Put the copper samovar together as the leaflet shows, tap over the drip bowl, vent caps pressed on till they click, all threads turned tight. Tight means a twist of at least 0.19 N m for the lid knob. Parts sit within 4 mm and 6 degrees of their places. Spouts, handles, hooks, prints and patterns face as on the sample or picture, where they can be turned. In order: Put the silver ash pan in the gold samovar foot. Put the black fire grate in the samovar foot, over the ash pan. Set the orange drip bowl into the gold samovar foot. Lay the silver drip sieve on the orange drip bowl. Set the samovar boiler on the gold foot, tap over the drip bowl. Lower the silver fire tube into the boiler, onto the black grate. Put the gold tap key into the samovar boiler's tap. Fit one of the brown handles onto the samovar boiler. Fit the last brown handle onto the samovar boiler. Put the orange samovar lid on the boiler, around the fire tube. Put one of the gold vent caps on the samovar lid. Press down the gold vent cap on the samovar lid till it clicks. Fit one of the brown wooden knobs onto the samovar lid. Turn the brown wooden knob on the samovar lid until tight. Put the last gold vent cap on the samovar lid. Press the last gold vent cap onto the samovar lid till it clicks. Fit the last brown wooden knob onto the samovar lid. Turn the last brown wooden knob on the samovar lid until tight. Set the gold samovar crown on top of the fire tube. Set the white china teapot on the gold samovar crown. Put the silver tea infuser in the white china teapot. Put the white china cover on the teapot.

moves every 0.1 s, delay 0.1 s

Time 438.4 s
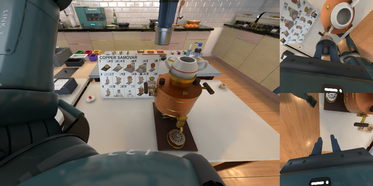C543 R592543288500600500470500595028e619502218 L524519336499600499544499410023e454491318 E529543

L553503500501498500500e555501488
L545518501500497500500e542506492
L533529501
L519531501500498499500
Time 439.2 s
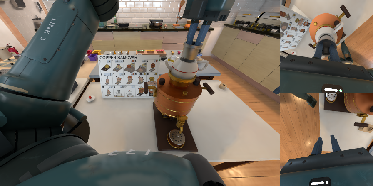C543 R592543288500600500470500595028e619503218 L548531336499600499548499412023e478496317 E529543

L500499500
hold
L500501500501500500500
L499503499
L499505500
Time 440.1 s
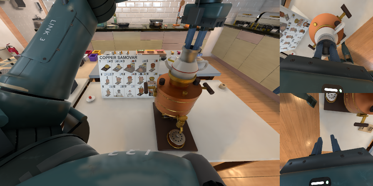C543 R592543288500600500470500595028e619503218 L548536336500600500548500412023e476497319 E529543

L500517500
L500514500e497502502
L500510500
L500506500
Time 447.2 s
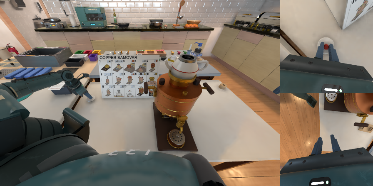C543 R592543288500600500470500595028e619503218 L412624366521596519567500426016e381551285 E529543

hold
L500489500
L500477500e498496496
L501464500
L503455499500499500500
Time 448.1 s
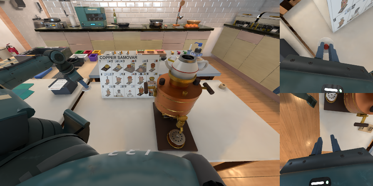C543 R592543288500600500470500595028e619503218 L416595365521596520569500428016e380550282 E529543

L532453494500497500500
L535456493500498500500
L538458492499498499500
L541460491500497499500
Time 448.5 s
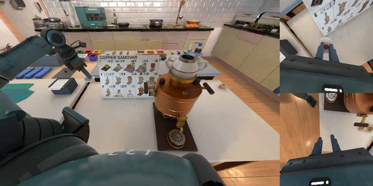C543 R592543288500600500470500595028e619503218 L430575362519596521572501431016e382548288 E529543

L543462491500497500500
L544464491500498500500
L545466491500498500500
L546468490500498499500
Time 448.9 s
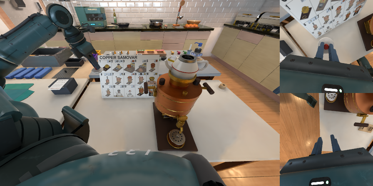C543 R592543288500600500470500595028e619502218 L451558357518596522575501434016e389538302 E529543

L547469490500497499500e523472526
L548470490e526468525
L549471489500497500500
L550473489
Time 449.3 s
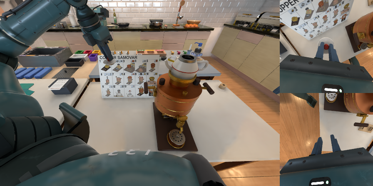C543 R592543288500600500470500595028e619503218 L469546354518596523577501436016e397529310 E529543

L550475490500498499500
L551475490500497499500e538469517
L551477489500497500500e541469514
L552478489500498500500e544470511
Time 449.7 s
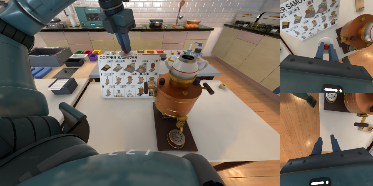C543 R592543288500600500470500595028e619503218 L491536349517596523580500440016e412516319 E529543

L553480489500498499500e546472508
L553481489501497499500
L553483488501497500500
L555486488500498500500
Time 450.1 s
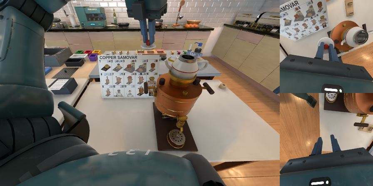C543 R592543288500600500470500595028e619502218 L513527344516596524582501443016e432503323 E529543

L555490488500498499500
L555494489501498499500e550486493
L552501489501498499500e548489492
L547509490500498500500e542496493
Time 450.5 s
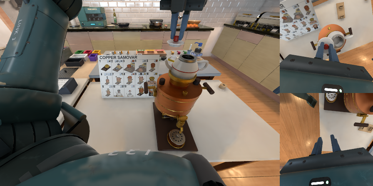C543 R592543288500600500470500595028e619502218 L537524339515596525584501446016e455496322 E529543

L531516494500498500500
L515518497
L504512499
L501504500500500499500
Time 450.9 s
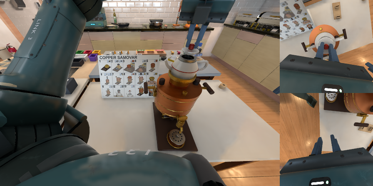C543 R592543288500600500470500595028e619502218 L548530336515596525585501448016e467497321 E529543

hold
hold
L499501500
L499503500
L499505500499500500500
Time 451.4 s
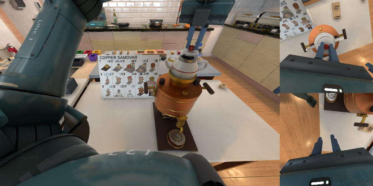C543 R592543288500600500470500595028e619503218 L548531336515596525585500448016e467497321 E529543

L500506500
L500507500
L500508500
L500506500
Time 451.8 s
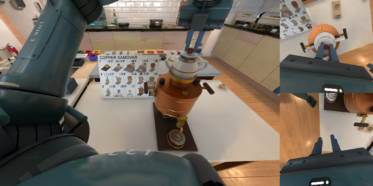C543 R592543288500600500470500595028e619503218 L548534336515596524585500448016e466498322 E529543

L500504500
hold
hold
L500501500500500501511
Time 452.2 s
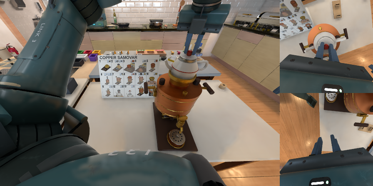C543 R592543288500600500470500595028e619503218 L548535336515596525585500448016e466499323 E529543

hold
L500501500500500500500
hold
hold
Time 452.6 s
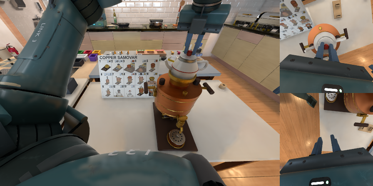C543 R592543288500600500470500595028e619503218 L548535336515596525585500448017e466499323 E529543

hold
hold
hold
L500498500
L500489500
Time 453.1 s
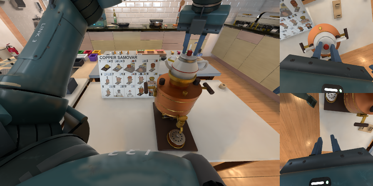C543 R592543288500600500470500595028e619503218 L548535336515596525585500448027e466499323 E529543

L498478500
L487474497500500499500
L474476494500500499532
L462482492e466492498
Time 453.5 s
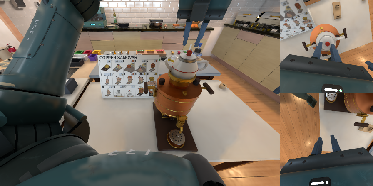C543 R592543288500600500470500595028e619503218 L543526335516596525585500448030e462496321 E529543

L457488490e460494498
L454493489
L453496489
L453499489
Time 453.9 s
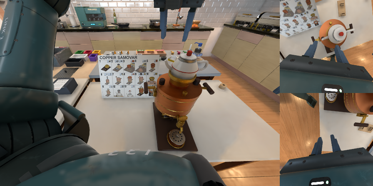C543 R592543288500600500470500595028e619503218 L526522331516596525585499448059e449495321 E529543

L454501490
L458505490
L464509492
L475511494
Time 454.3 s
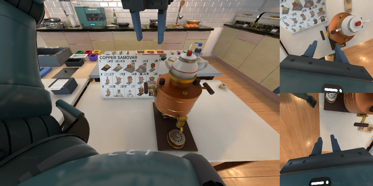C543 R592543288500600500470500595028e619503218 L506523327516596525585499448059e428501320 E529543

L485512497
L494508499e493502498
hold
hold
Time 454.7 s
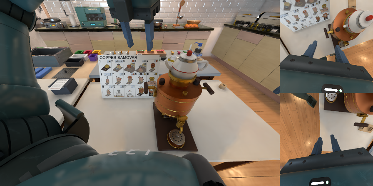C543 R592543288500600500470500595028e619503218 L502527326516596525585500448059e424503319 E529543

hold
hold
hold
hold
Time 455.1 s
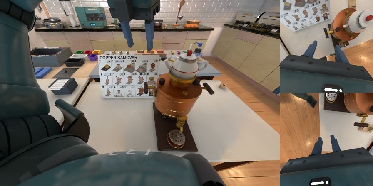C543 R592543288500600500470500595028e619503218 L502527326515596525585500448059e424503319 E529543

hold
hold
hold
hold
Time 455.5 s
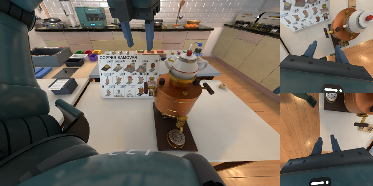C543 R592543288500600500470500595028e619503218 L502527326515596525585500448059e424503319 E529543

done
